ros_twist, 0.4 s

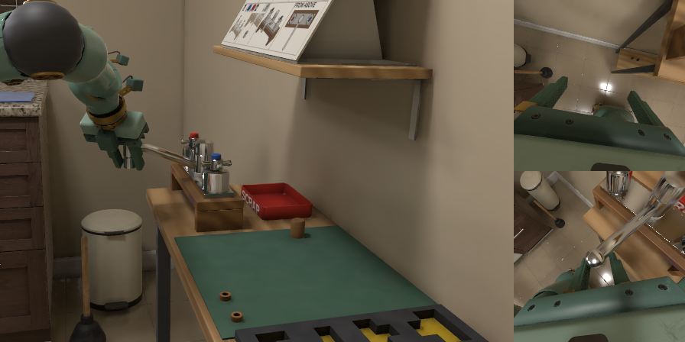R 486 -41 102, 30 48 -82, 85 -53 0, 35. L 473 308 120, 34 0 -94, 0 -100 0, 110. Base. Camera 389 -1170 385, 30 92 -25, 95 -29 4

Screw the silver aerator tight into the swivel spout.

right_twist: {linear: {x: -0.003, y: 0.008, z: 0.000}, angular: {x: 0.00, y: 0.00, z: -2.00}}
right_gripper: {position: 0.035}
left_twist: {linear: {x: 0.000, y: 0.000, z: 0.000}, angular: {x: 0.00, y: 0.00, z: 0.00}}
left_gripper: {position: 0.110}
cmd_vel: {linear: {x: 0.000, y: 0.000}, angular: {z: 0.000}}
